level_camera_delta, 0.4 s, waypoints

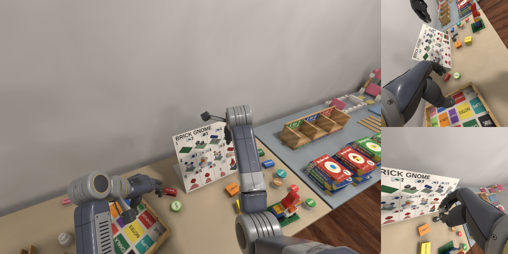R 153 530 536, 0 100 0, 26 0 97, 8, tips 15 37 123, 24 60 125, 6 58 124, -10 42 56, -22 42 51. L -143 587 303, 0 100 0, -68 0 -73, 75, tips 15 -2 124, 24 -92 125, 6 -92 125, -10 -41 66, -21 -40 59. Base. Camera 853, 0 65 76, 100 0 0

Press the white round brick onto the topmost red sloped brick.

R498500500500500500492t501508497i499494498m500496498r500500500l500500500 L499500500500500500499t500500500i500500500l500500499 B457451434
